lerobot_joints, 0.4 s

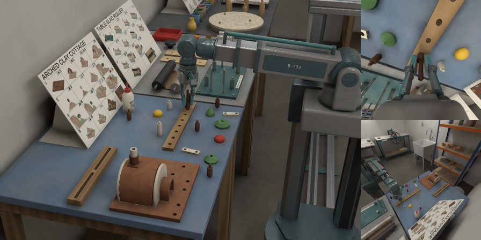R joints 85 95 53 53 0 -95 -115, 102 -561 52, 0 0 -100, 50 -87 0, 16. Torso joints 592. Base. Camera 1691 -149 942, -83 -23 -51, -27 96 0
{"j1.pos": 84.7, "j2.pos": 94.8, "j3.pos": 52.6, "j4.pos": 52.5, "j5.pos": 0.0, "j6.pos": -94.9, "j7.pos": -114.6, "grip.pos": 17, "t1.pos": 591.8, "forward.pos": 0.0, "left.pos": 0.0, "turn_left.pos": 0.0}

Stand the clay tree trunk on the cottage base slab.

{"j1.pos": 77.8, "j2.pos": 99.5, "j3.pos": 63.2, "j4.pos": 63.2, "j5.pos": 0.0, "j6.pos": -99.6, "j7.pos": -107.9, "grip.pos": 0, "t1.pos": 591.8, "forward.pos": 0.0, "left.pos": 0.0, "turn_left.pos": 0.0}
